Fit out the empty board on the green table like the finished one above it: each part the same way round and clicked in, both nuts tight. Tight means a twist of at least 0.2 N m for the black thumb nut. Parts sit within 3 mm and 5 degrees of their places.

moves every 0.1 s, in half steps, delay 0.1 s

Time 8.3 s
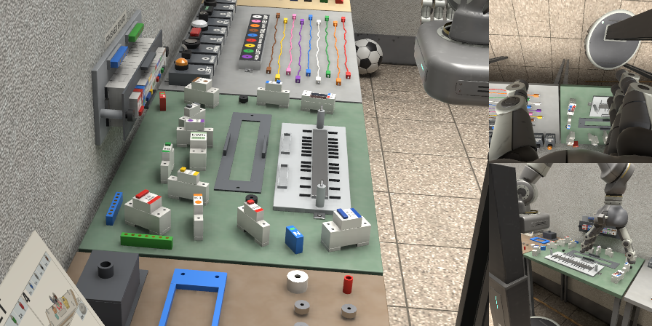C527 R622635742500600500490500400152t500408676i530590678m500590678r470590678e588503673

hold
B496500500
B487500500
B481500500
B485500500
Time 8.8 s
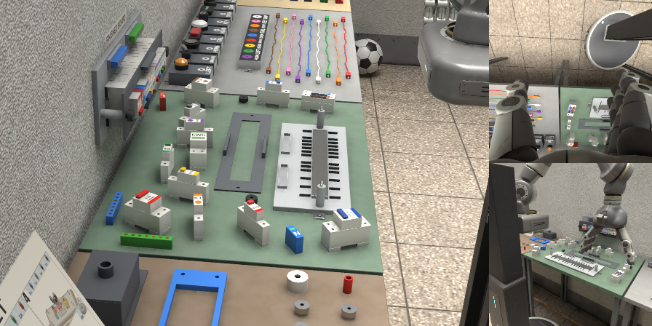C527 R627635741500600500490500400152t500408676i530590678m500590678r470590678e593503673

hold
hold
hold
hold
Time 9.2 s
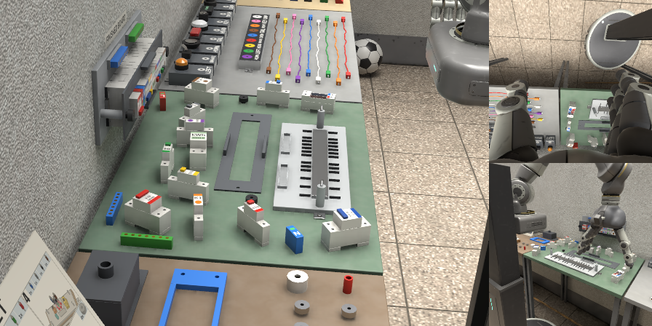C527 R628635741500600500490500400152t500408676i530590678m500590678r470590678e594503673

hold
hold
hold
hold
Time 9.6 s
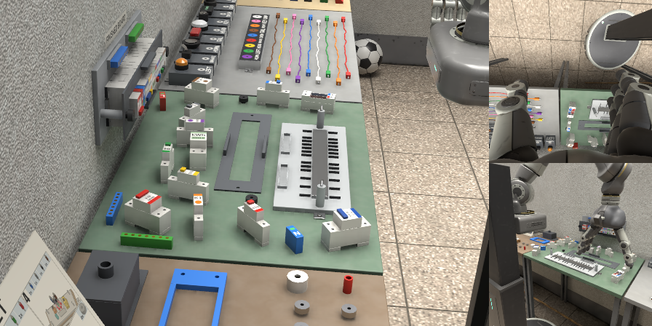C527 R628635741500600500490500400152t500408676i530590678m500590678r470590678e595503673

R502498500
Re502508492
Re503514486
Re503516482
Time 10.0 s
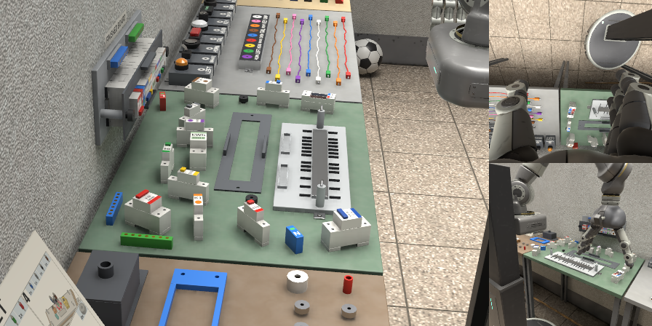C527 R629635741500600500490500400152t500408676i530590678m500590678r470590678e595505671

Re505516482
R500498500e505520480
Re505524478
Re507526478
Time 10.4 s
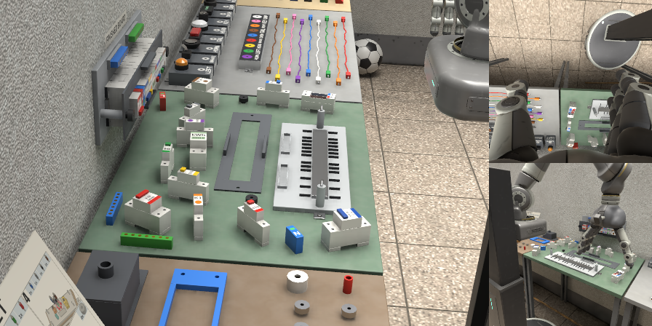C527 R629635741500600500490500400152t500408676i530590678m500590678r470590678e596508668

Re509526478
Re509528478
Re509530478
Re509530478
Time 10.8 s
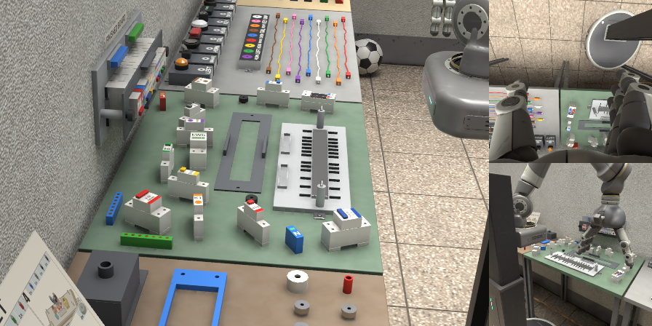C527 R629635741500600500490500400152t500408676i530590678m500590678r470590678e598514663

Re509528480
Re507526484
R500502500e507522486
Re506520490
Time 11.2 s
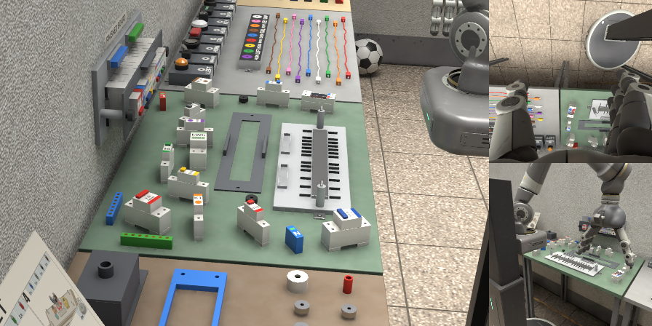C527 R629635741500600500490500400152t500408676i530590678m500590678r470590678e600521657

Re504516492
hold
Re500506498
hold
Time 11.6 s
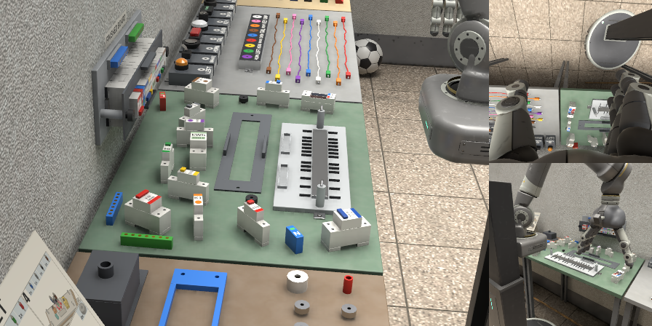C527 R629635741500600500490500400152t500408676i530590678m500590678r470590678e601523656

hold
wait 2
Ri500502499r500502499
Ri500510495r500510495
Ri500520490r500520490
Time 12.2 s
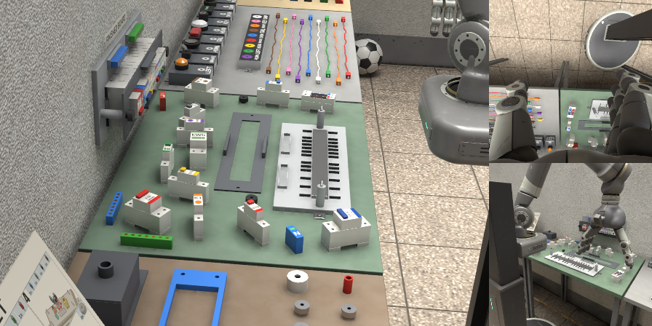C527 R629635741500600500490500400152t500408676i530591678m500590678r470591678e601524656

Ri500523487r500523487
Ri500524484r500524484
hold
Ri500509492r500509492
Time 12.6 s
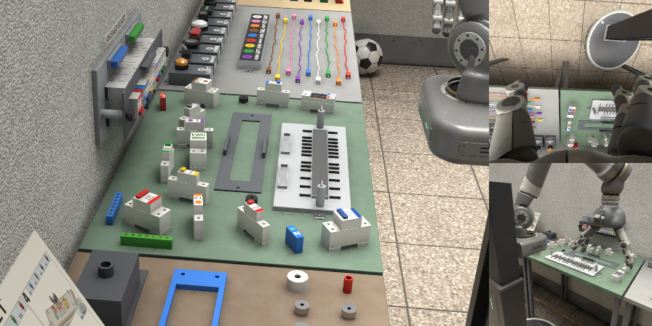C527 R629635741500600500490500400152t500407676i530619662m500590678r470619662e601524656

Ri500503497r500503497
Ri500502498r500502498
R496502500t500508500i500503497m500493500r500503497
R486504501500496500500t500512500m500488500
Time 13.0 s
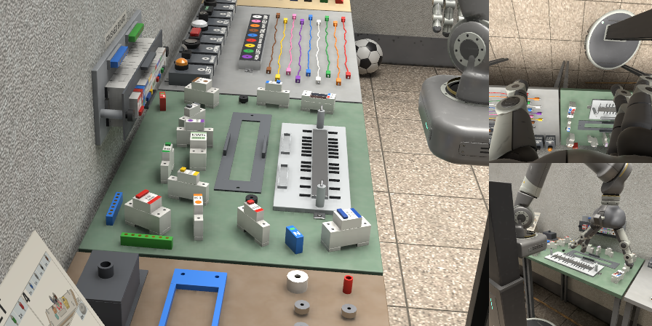C527 R628635741500600500490500400152t500408676i530622660m500590678r470622660e601524656

R470506503500490500500t500511500m500489500
R450508504500486500500t500509499m500490499
R434512505500480500500t500507499m500489499
R424514506500472500500t500507500m500489500
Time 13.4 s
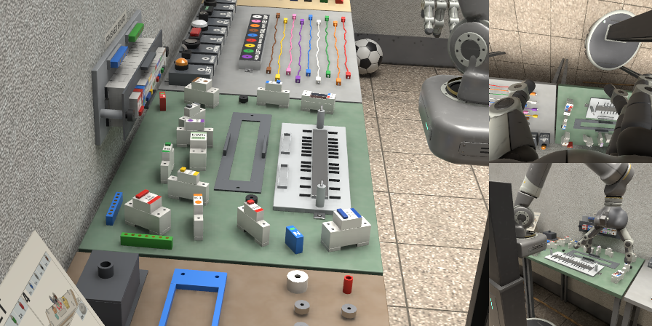C527 R620637742500600500499500400129t500422676i530621661m500574678r470621661e599524656

R418516506500468500500t500507500m500488500
R416516506500466500500t500507500m500488500
R414516506500462500500t500508500m500488500
R414516506500460502500t500508499m500488500
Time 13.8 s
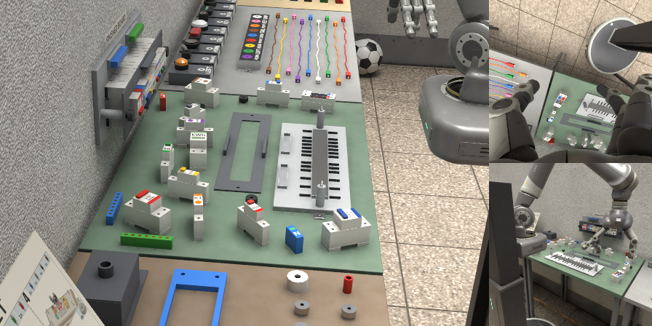C527 R602640743501600500525499403106t500430676i530620661m500559678r470620661e594525656

R416514506502460502500t500508499m500488500
R418516506502460500500t500509500m500488500
R416516506500458500500t500509500m500495500e481512511
R414516506500458502500t500510500m500495500
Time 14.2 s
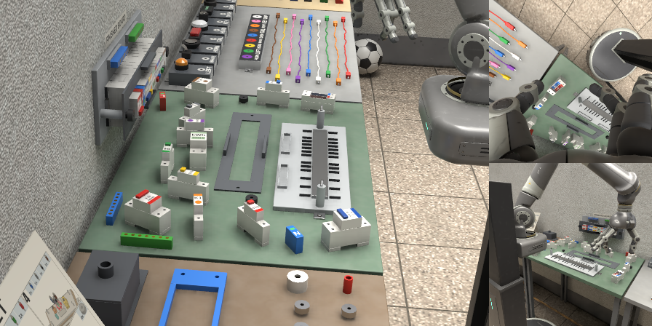C527 R582644745501600500554500416083t500439676i530620661m500545678r470620661e588528657

R416516506500458502500t500510500
R416516506500460502500t500510500
R416518506500460500500t500503500m500495499
R416520508500462500500t500515498i500502499m500475494r500502499
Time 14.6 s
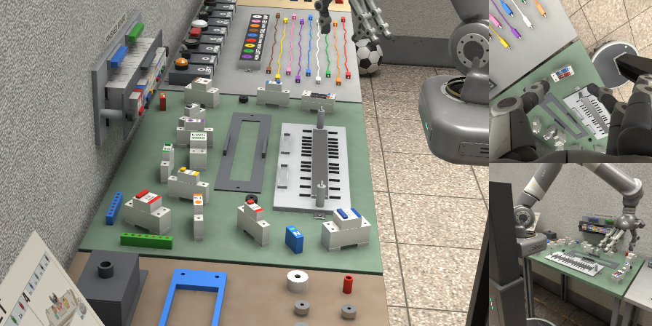C527 R561648746501600499580499441068t500450676i530620661m500541678r470620661e581533661

R418522506502464502500t500505500i500504496m500501500r500504496
R420526506502466502500t500502500m500505501
R420530506500470502500t500499501m500513503
R422536506500474502500m500506501
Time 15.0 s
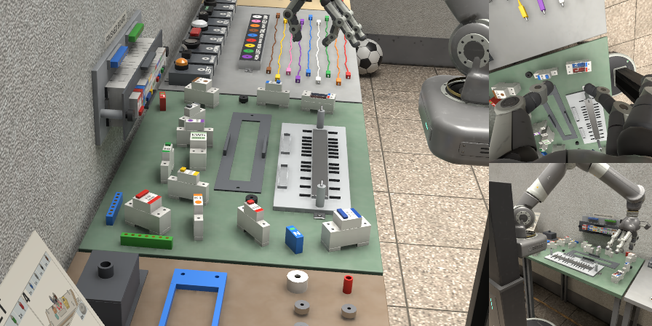C527 R545653747501600500592499461059t500455676i530624658m500538677r470624658e575538664

R426544506502478502500
R432550505502482500500
R442554503500486500500e471540525
R458554504500492502500
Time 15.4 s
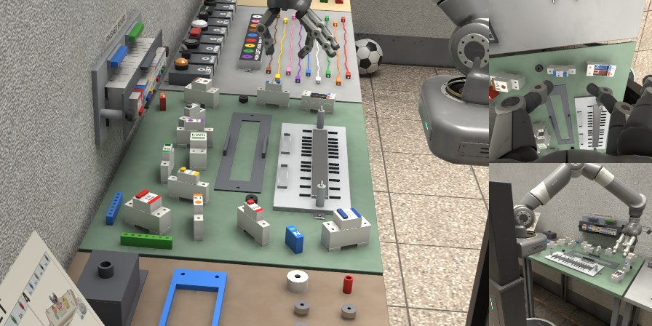C527 R527665748501600499598499478063t500455676i530624657m500542678r470624657e565549671

R478548503
R490536500502500502500
R494524500
R498516500
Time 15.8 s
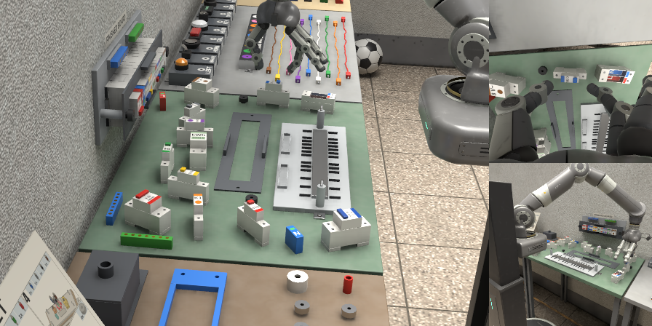C527 R524673749500600500598500479063t500455676i530624657m500542678r470624657e562553673

hold
R502502500
hold
hold
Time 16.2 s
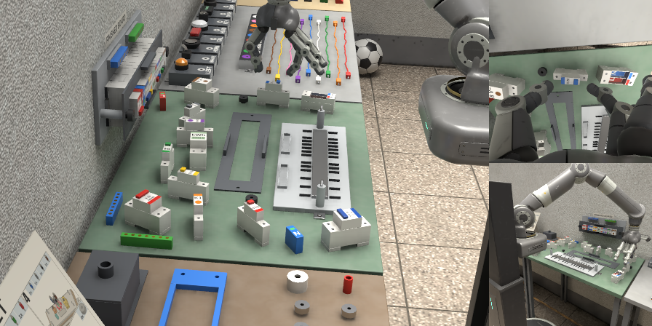C527 R523675749500600500598500479063t500455676i530624657m500542678r470624657e562554674

R500512496
R500524492
R500534496
R500538500
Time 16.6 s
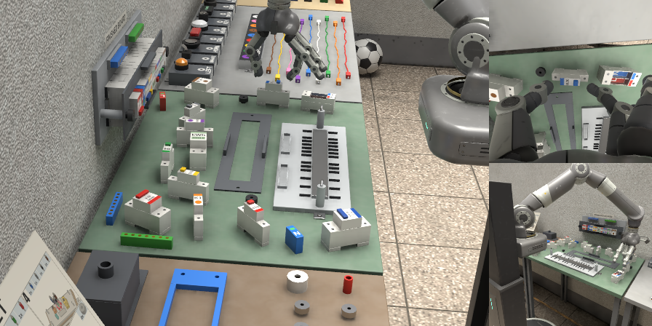C527 R523678748500600500598500479063t500455676i530624657m500542678r470624657e561555674

R502532500
R500520500t500505500m500496500
R500512500500498500500m500495500
Rt500505500m500495500
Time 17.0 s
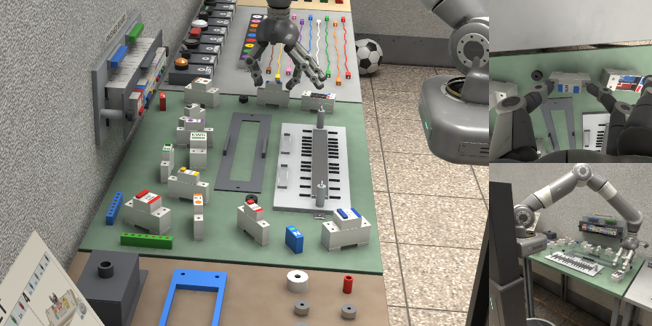C527 R524684748500600500598500479060t500457676i530624657m500540678r470624657e559558676

Rt500501500m500499500
Rt500508498i500497503m500489497r500497503
R500500498t500504500i500501500m500496500r500501500
Rt500505500m500496501
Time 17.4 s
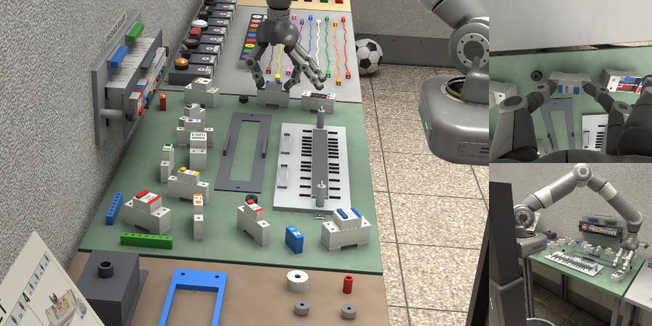C527 R524685748500600500598500480045t500464675i530624658m500532677r470624658e559559676

Rt500504500i500501499m500498501r500501499
Rt500505500m500496500
Rt500505500m500495500
Rt500508498i500501499m500487496r500501499
Rt500520494i500498502m500468488r500498502
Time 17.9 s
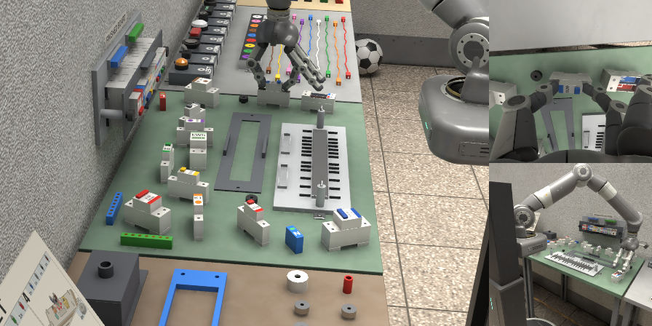C527 R524685748500600500598500480040t500467676i530622659m500530678r470622659e559559676

Rt500531488i500494505m500453477r500494505
Rt500532487i500492507m500453476r500492507
R500498500t500533486i500492506m500452476r500491506
R500490500i500493505r500493505
R500480500i500494504r500493504
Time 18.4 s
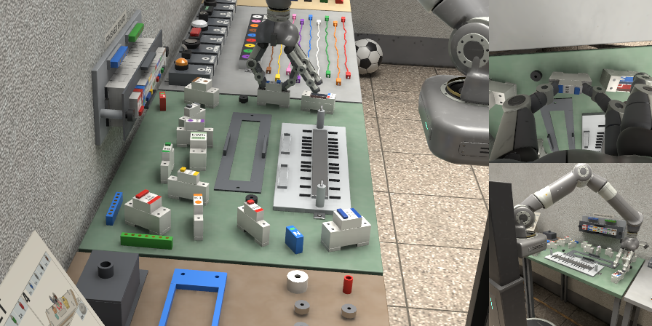C527 R524685748500600500598500480037t500469675i530613666m500529677r470613667e559559676

R500470500i500494504r500492505
R500466500
R500474500i500496502m500452475r500493504
R500486500
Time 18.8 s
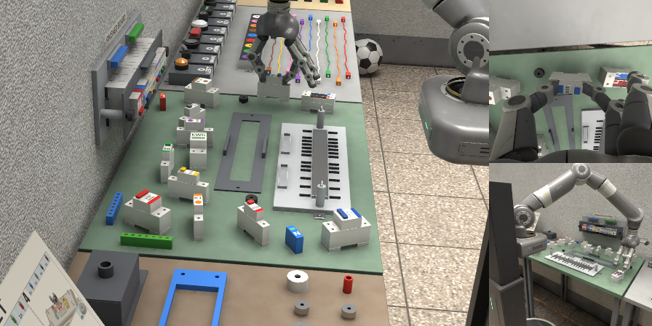C527 R524679748500600500598500480037t500469675i530607671m500529678r470604672e560556674

R500494500i500497501
Ri500496502r500497501
Ri500495503
Ri500494503r500497501
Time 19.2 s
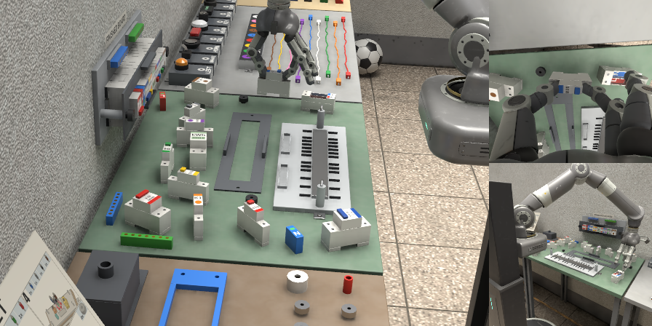C527 R523677748500600500598500480037t500469675i530602673m500529678r470599675e561555674

R502498496i500496502r500497501
R507494482
R514488461
R523478431500498500500t500532487i500498500
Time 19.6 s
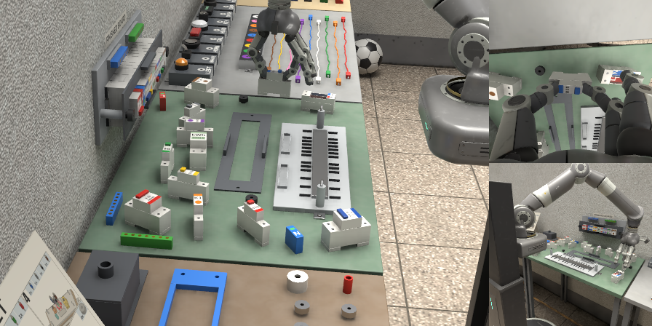C527 R524677747500600500598500480037t500469675i530597676m500529678r470595676e561554672

R531470407500496500500e533434442
R535466394500494498500e541430434
R535466390500494498500
R535468390498494498500
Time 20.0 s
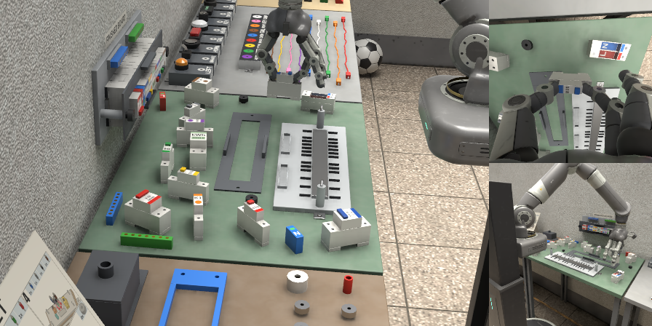C527 R531670725500600501599500483037t500469675i530595676m500529678r470595676e571536656

R538468388498494498500
R540470388498496498500
R538474388498494498500
R538484388498494498500
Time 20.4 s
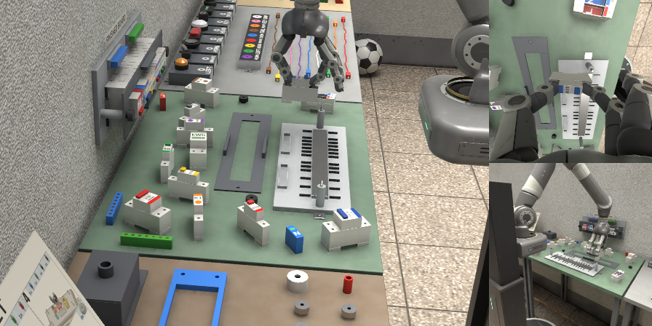C527 R540664700500600501599500487037t500469675i530595676m500529678r470595676e584525641

R538500388498496498500
R533528400498496498500
R526554419
R514562455
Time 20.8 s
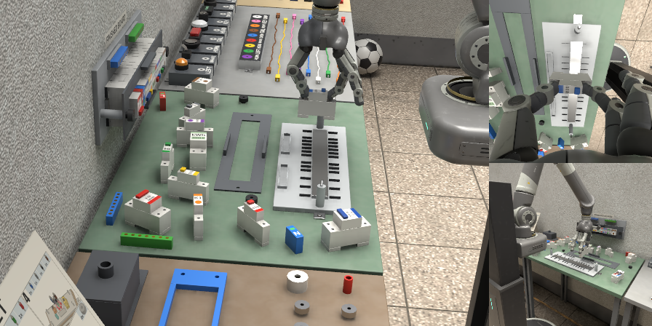C527 R548667676500600501600500491037t500469675i530595676m500529678r470595676e591521633

R507558482
R502540496
R500520500
R500508500
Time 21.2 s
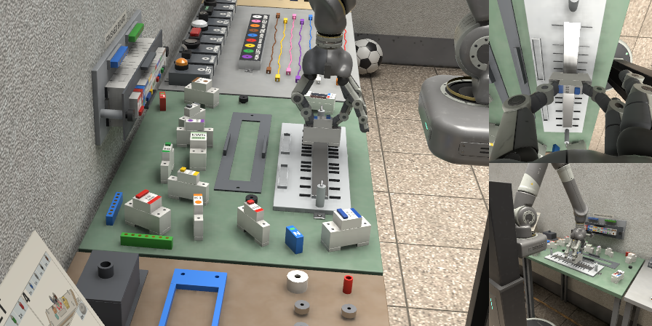C527 R549677672501600500600499491037t500469675i530595676m500529678r470595676e584524635

hold
hold
hold
R502502502
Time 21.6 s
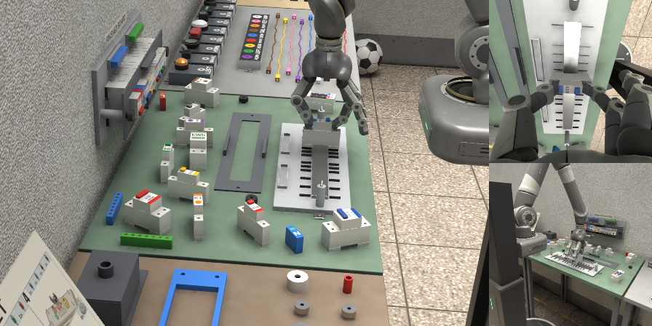C527 R549679672501600500600499491037t500469675i530595676m500529678r470595676e583524636

R500508502500498500500
R500510500
R500510500
R502514500
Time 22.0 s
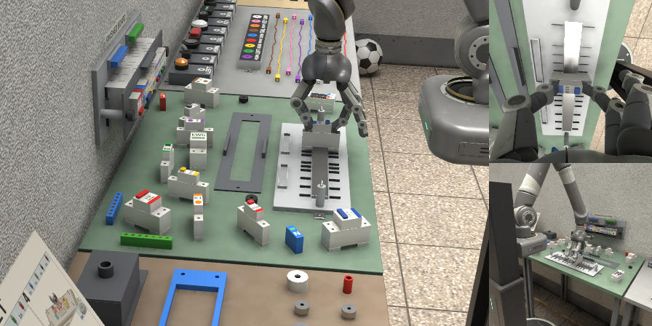C527 R549681672501600500600499492037t500469675i530595676m500529677r470595676e581525637

R500522500e487508517
R500528500
R502532500500500500500
R502530500
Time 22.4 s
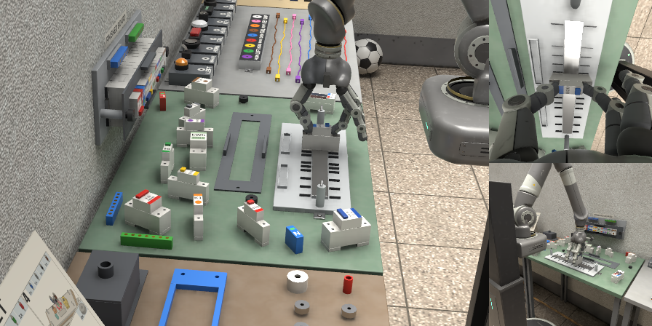C527 R549683673500600500600500492036t500470674i530595676m500530677r470595676e580526639

hold
hold
R502510500
R502494500
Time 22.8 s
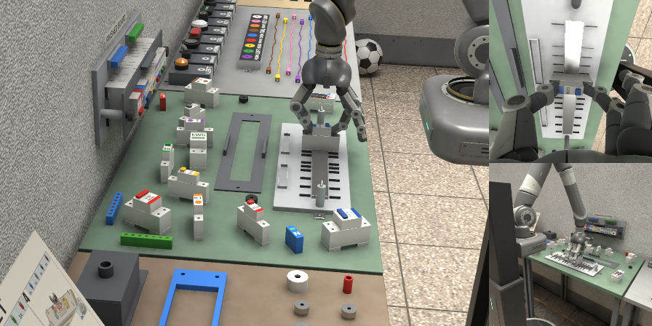C527 R549683673500600500600500492036t500470674i530595676m500530676r470595676e580526639

R500494500
R500494500
hold
hold
R500496500t500517495m500474491
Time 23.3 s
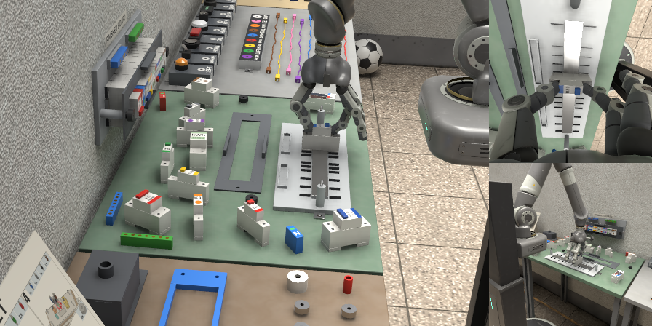C527 R549682673501600500600499492037t500469675i530595676m500529677r470595676e581526638

Rt500499500m500499500
Rt500499500m500501500
Rt500498500m500502500
Rt500497500m500502500
Rt500495500i500508496m500504500r500508496
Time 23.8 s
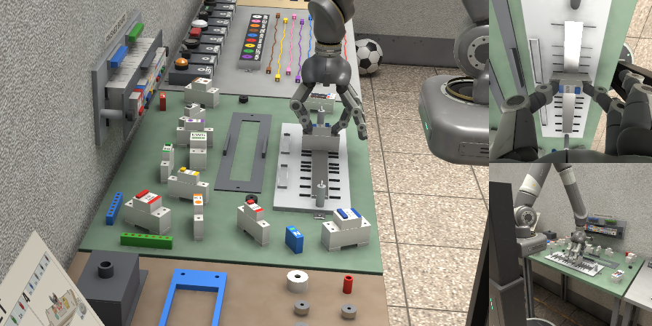C527 R549682673501600500600499492043t500467675i530595676m500533678r470595676e581526638

R500500500t500495500i500519490m500504500r500519490
Ri500520488r500520488
Rt500498501i500518488r500516489
Ri500512491r500511491
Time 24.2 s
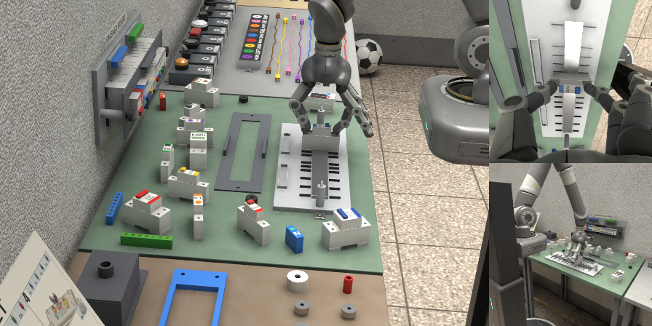C527 R549682673501600500600499492051t500462675i530611667m500536678r470611668e581526638

R500490500i500508494r500509493
R500470500
R487450489t500497500i500501498m500503500
R463438470496502500500
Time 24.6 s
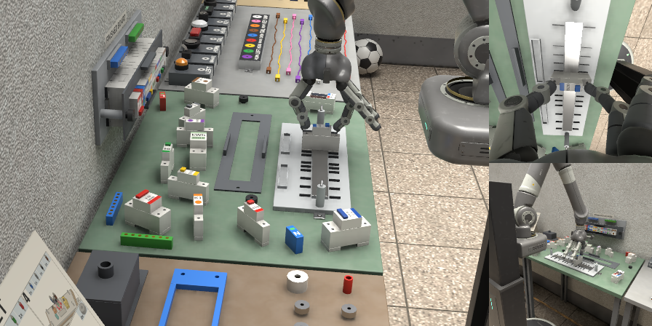C527 R548677672500600500600500491052t500461676i530623658m500537678r470624657e586523635

R436442451492506500500t500497500i500503497m500503500
R415460438488508501500i500503497
R403478431484508501500i500503497r500500499
R401490427480510503500i500503497
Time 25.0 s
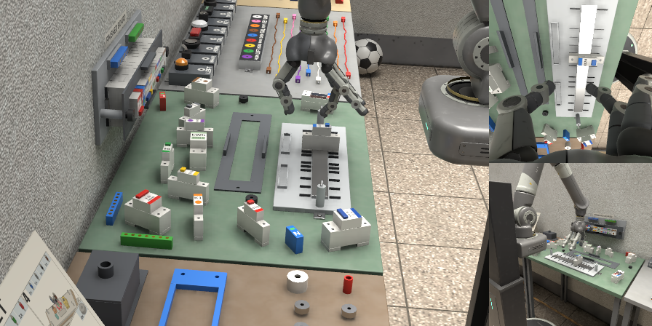C527 R536667663500600495599500488058t500459676i530621661m500540678r470624657e589522631

R402496425480512505500i500503497r500502498
R403498427478512505500i500503497r500503497
R401498427478512507500r500503497
R399500427478512507500i500503497r500505496
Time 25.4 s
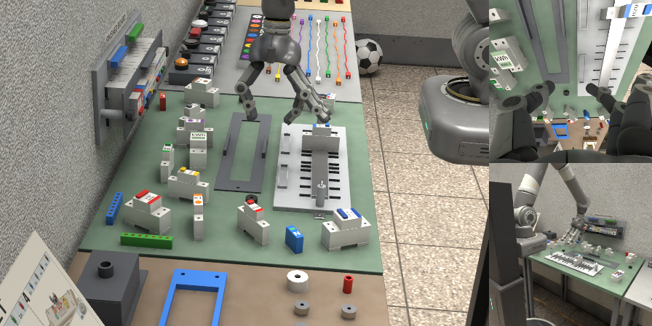C527 R514665646497598481598499479058t500458676i530618663m500540678r470621660e578526630

R402502425478512507500i500503497r500503497
R401506427480512509500r500505496e452530508
R403514427482510509500i500505496r500504496e448534507
R405526431484510507500i500506495e442542501
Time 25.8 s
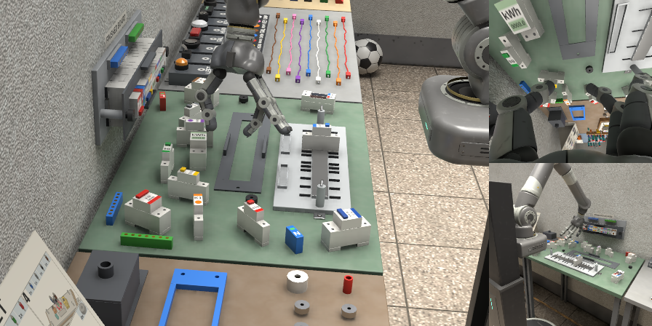C527 R492665629491594467596499471058t500458676i530615665m500540678r470621660e567532630

R421538442488508505500
R450546461i500505496r500504496
R475542481i500505496
R490530494498500504500i500505496
